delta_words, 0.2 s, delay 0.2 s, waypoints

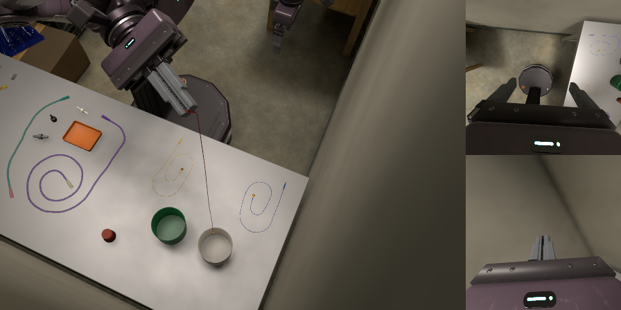R -62 464 288, 61 19 -77, -73 51 -45, 3. L 145 836 747, 0 100 0, -41 0 -91, 110. Camera 1208, 1 91 42, 100 -1 0

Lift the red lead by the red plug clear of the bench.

R right 4 up 14 near 36 tipnear 3 cw 3 tipright 1 close 3 L right 0 tipaway 0
